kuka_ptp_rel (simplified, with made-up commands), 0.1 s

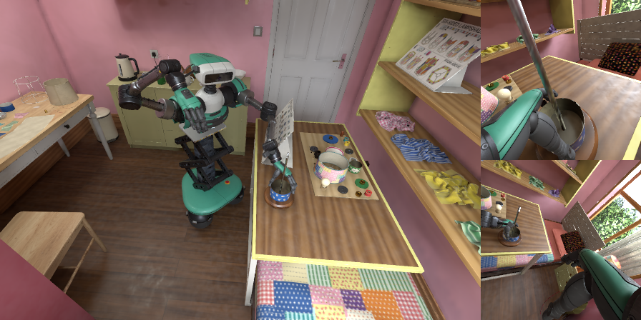R joints 19 121 33 94 116 -86 20, 449 -362 1226, 0 0 -100, 100 0 0, 96, tips 15 -12 123, 21 106 124, 4 106 125, -13 107 122, -28 104 102. L joints 97 6 -88 59 47 -56 91, 727 -82 858, 18 -39 -90, -95 -30 -6, 96, tips 9 8 123, 21 -117 117, 4 -107 122, -15 -102 121, -28 -115 95. Torso joints 161. Base. Camera 1133 -804 1705, -53 55 -64, 70 71 3

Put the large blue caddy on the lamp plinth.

L: PTP_REL {A1 0.11, A2 -0.08, A3 -0.05, A4 -0.07, A5 0.18, A6 -0.30, A7 -0.36}
L: GRIP(90.4)
